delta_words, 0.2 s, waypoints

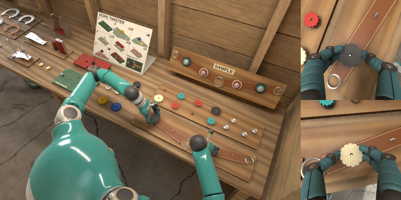R 256 1057 505, 37 86 35, 80 -10 -59, 45, tips 0 -32 145, 12 26 146, -12 33 147. L -4 1058 684, 48 88 -3, -22 9 -97, 44, tips 0 32 145, 12 -25 146, -12 -34 147. Base. Camera 1949, -2 80 61, 100 3 0

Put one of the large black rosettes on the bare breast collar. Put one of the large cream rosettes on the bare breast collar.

R right 1 down 3 near 1 tipaway 0 open 16t500491500i500512500m500510500 L left 1 down 4 away 1 tipaway 0 open 16t500509500i500487500m500490500 B500500500
